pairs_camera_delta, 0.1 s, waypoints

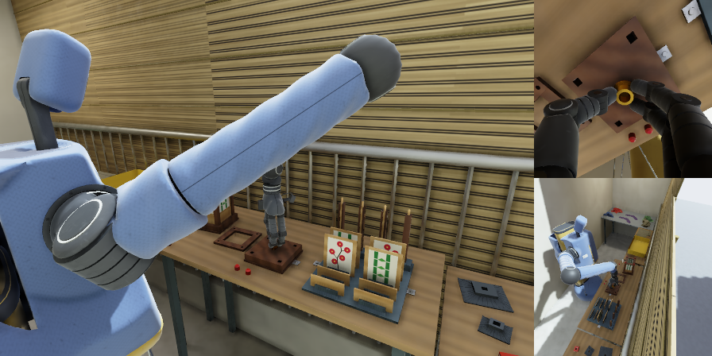R 23 216 1057, 3 95 30, 29 27 -92, 17, tips 0 -19 176, 15 20 178, -15 21 178. Base. Camera 595, -4 -95 -31

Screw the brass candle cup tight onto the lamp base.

position x=+1 y=-1 z=+0 rotation rx=+1.4 ry=+32.5 rz=+10.6 grip=-15 thumb thumb_x=+0 thumb_y=+19 thumb_z=-9 index index_x=+0 index_y=-17 index_z=-7 middle middle_x=+0 middle_y=-17 middle_z=-6 | base forward=+0 left=+1 turn_left=+0.0
